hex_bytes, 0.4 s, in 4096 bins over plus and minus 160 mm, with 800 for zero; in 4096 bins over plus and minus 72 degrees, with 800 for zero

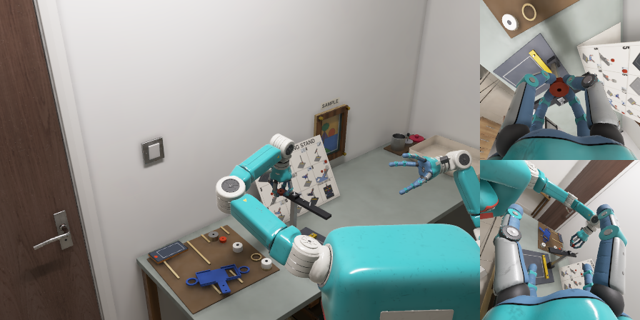R 535 848 1462, -95 7 -30, -30 -1 96, 126, tips 0 -73 123, 72 0 123, 0 72 123, -72 0 123. L 127 991 1598, 0 99 16, -83 -9 55, 21, tips 0 15 123, 17 0 123, 0 -20 123, -18 0 123. Base. Camera 1253, -1 47 88, 100 3 0

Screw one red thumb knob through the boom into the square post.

8008008008008008000008008008008008008008008008008008008006386AC78684B88A67CF23800800800800800800800800800800800800800800800
